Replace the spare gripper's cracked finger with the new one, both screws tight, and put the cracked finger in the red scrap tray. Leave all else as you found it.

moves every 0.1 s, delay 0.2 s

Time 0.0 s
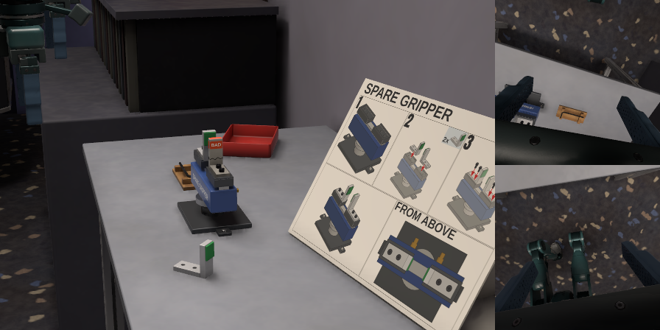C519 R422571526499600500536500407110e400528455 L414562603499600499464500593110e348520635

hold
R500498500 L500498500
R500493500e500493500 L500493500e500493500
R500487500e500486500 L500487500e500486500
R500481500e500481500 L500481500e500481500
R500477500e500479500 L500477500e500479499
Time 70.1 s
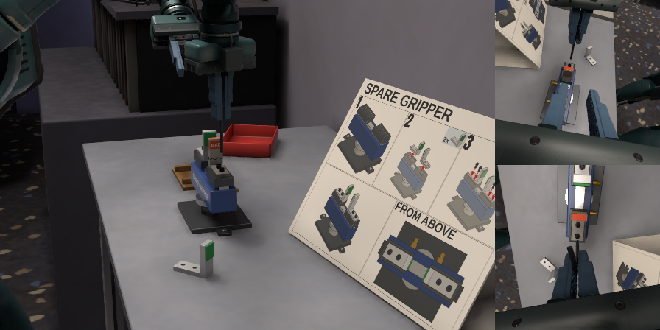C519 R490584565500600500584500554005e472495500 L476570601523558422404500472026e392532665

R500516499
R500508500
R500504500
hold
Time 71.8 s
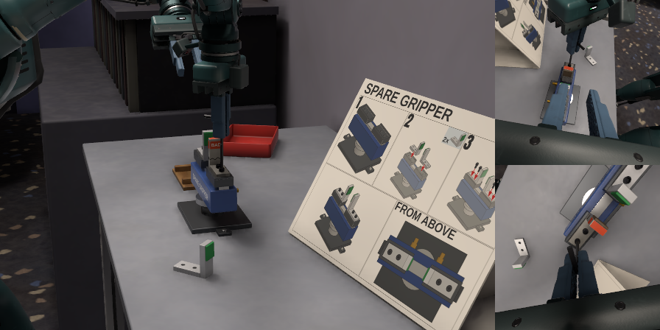C519 R490591565500600500540500592005e477503499 L476570601523558422404500472026e392532665

R500501499499442500500
R500501499499442500500
R500501499499442500500
R500501499499442500500
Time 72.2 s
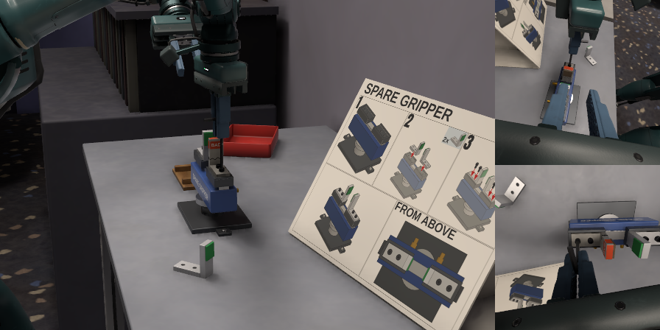C519 R490591565501600500444500583005e481509495 L476570601523558422404500472026e392532666

R500501499499442500500e504509496
R500501499499442501500
R500501499499443500500
R500501499499443500500
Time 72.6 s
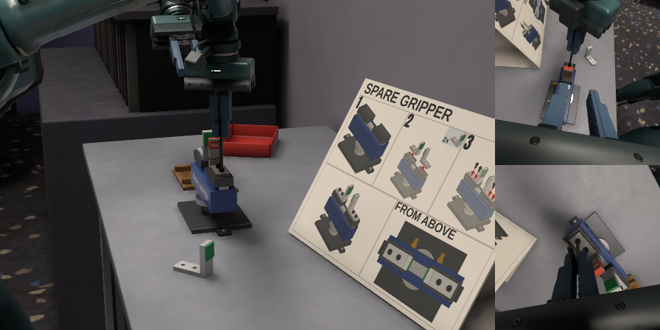C519 R490591565501600500400501508005e483514493 L476570601523558422404500472026e392532665

R501501499499442500500
R501501499499442501500e502507498
R500501499499442500500
R500501500499443500500
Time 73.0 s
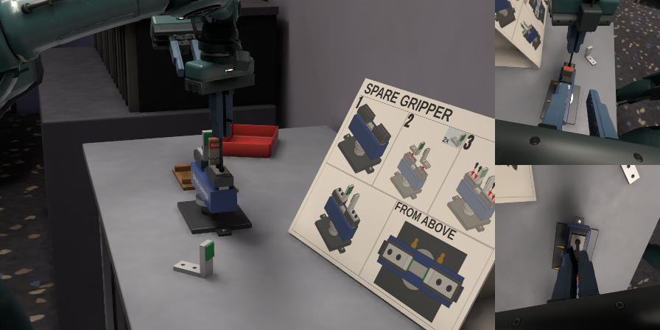C519 R490591565500600500431500428005e485519492 L476570601523558422404500472026e392532665

R500501500499442500500
R500501500499442500500
R500501500499443500500
R500501500499442500500e501505500
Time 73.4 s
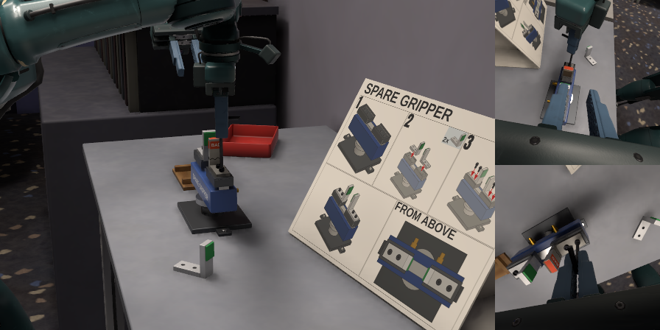C519 R490591565500600501513501401005e486522491 L476570601523558422404500472026e392532665

R499501499499442500500
R499501499499447500500
R500501499499467500500
R500501499499489500500
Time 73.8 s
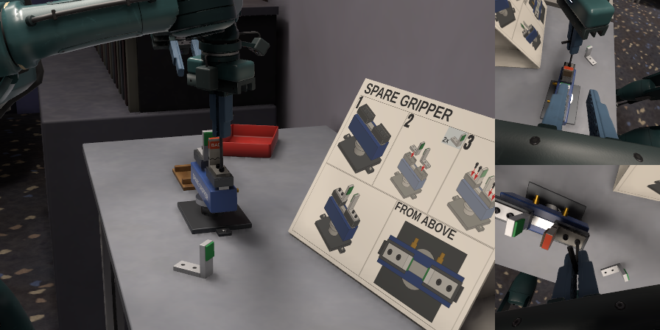C519 R490591566500600501585500447005e487525490 L476570601523558422404500472026e392532665

R500501500499498500500
hold
R500501500499501500500
R500497499500506500500
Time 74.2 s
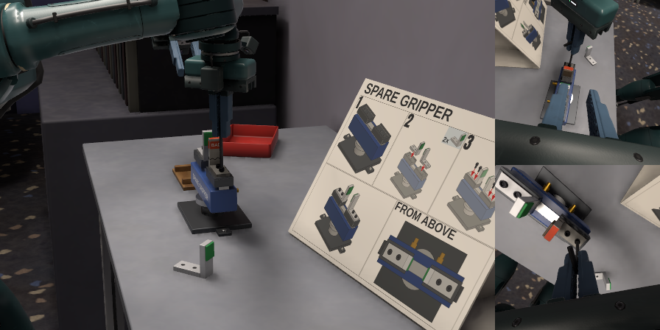C519 R490591566500600500593500464005e487526490 L475570601523558422404500472026e392532665

R500494499500515500500
R501494499500533500500
R500497500500550500500e498491502
R500499500500557500500
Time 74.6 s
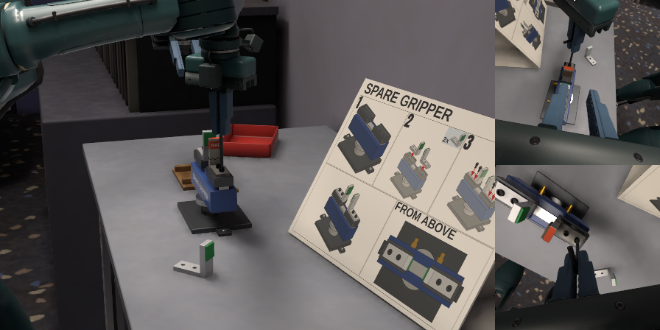C519 R490590565500600500589500454005e487525490 L476570601523558422404500472026e392532665

R500499500501558500500
R500500500501558500500e498491501
R500500500501558500500
R500500500501558500500
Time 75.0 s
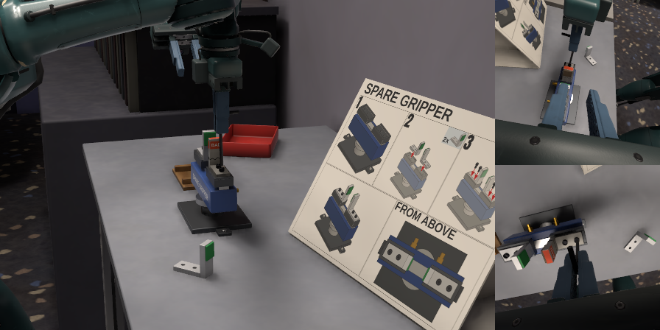C519 R490589565500600500517500401005e486522491 L476570601523558422404500472026e392532665

R500500500500558500500
R499499500500558500500e496489503
R499500500501559500500
R500499500501558500500
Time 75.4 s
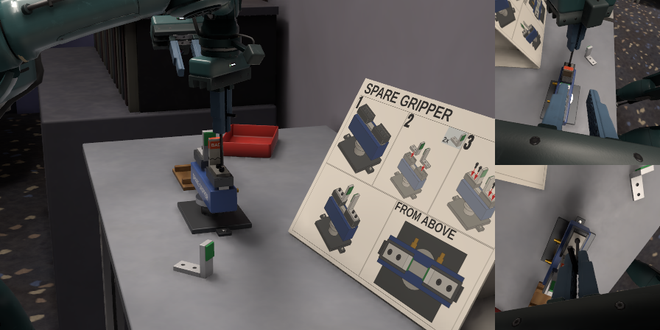C519 R490589565500600500434500425005e485519491 L476570601523558422404500472026e392532665

R500499500500557500500
R500500501500558500500e494486505
R499500501501558500500
R500499500501559500500
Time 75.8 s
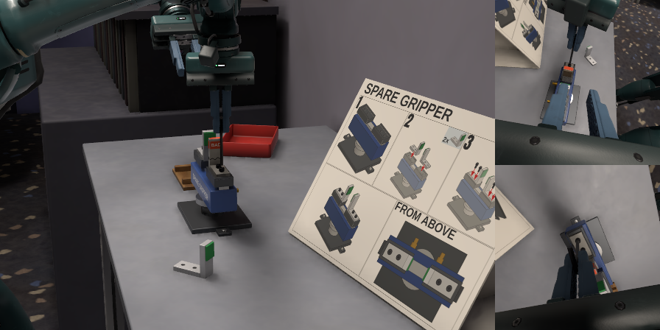C519 R490589565500600500400500504005e483514492 L476570601523558422404500472026e392532665

R500500500500558500500
R500500501500558500500
R500500501500558500500e492486507
R500500500501558500500
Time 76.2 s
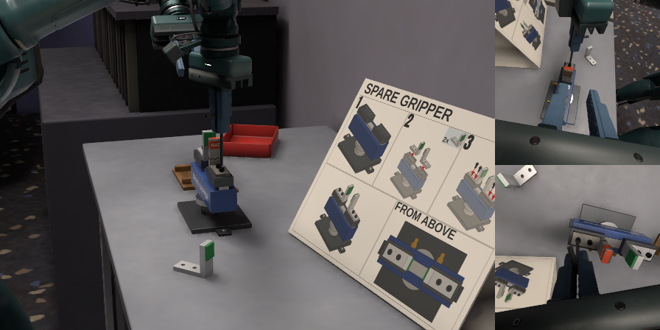C519 R490589565500600500441500581005e481509495 L476570601523558422404500472026e392532665

R500499501501558500500
R500499501500558500500
R500500500500556500500
R500500500500551500500
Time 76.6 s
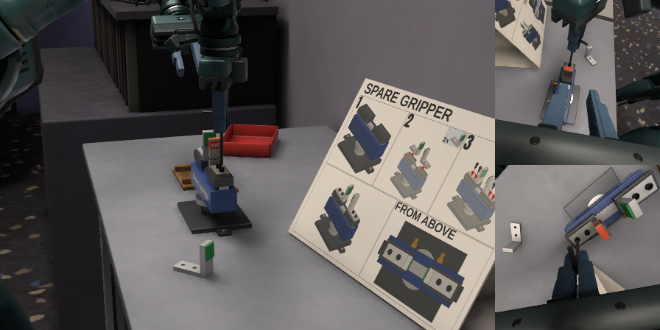C519 R490589565500600500527500596005e477503497 L476570601523558422404500472026e392532665

R500500500501542501500e490490508
R500502500501525501500
R500503500500508500500
hold
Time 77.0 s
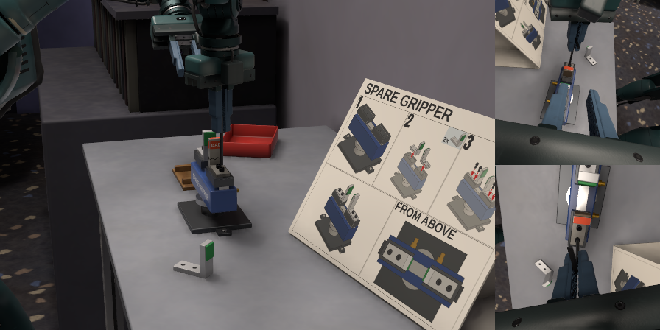C519 R490589565500600500583500556005e473498501 L476571601523558422404500472026e392532665

hold
hold
R500503500
R500506500
hold
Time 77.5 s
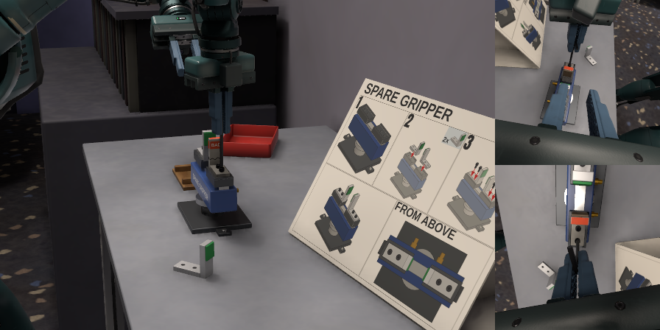C519 R490590565500600500584500554005e473498502 L476570601523558422404500472026e392532665

hold
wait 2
R500501500500475500500
R500501500500450500500
R500501500500443500500
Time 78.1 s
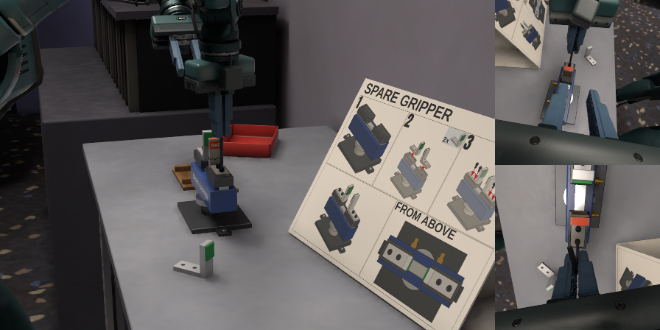C519 R490591565500600500584500554005e473498502 L476570601523558422404500472026e392532665

R500501500500442500500
R500501500500442500500
R500501500500442500500
R500501500500442500500
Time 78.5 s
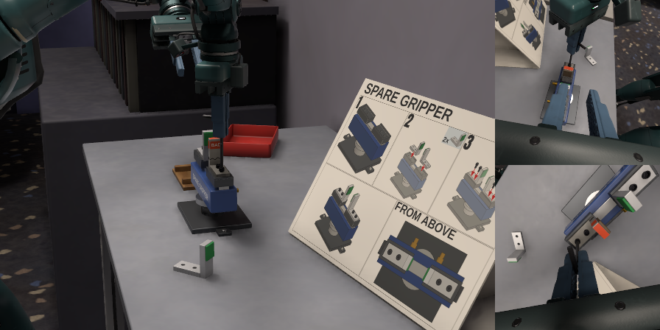C519 R490591565500600500529500596005e477504498 L476570601523558422404500472026e392532665

R500501499500441500500
R500501499500442500500e506510494
R500501500500442500500
R500501500499442500500
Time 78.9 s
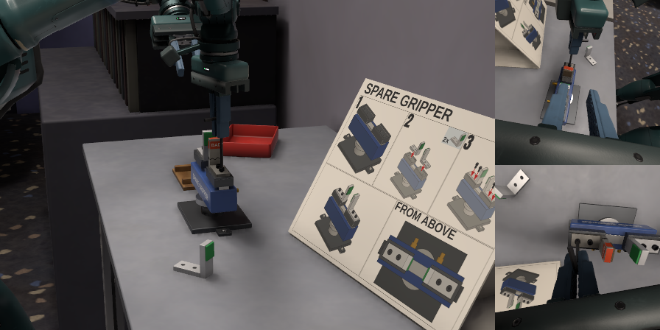C519 R490591565501600500444501583005e481510495 L476570601523558422404500472026e392532665

R500501500499442500500
R500501499499443501500
R500501499500442501500e504510497
R500501499500442500500
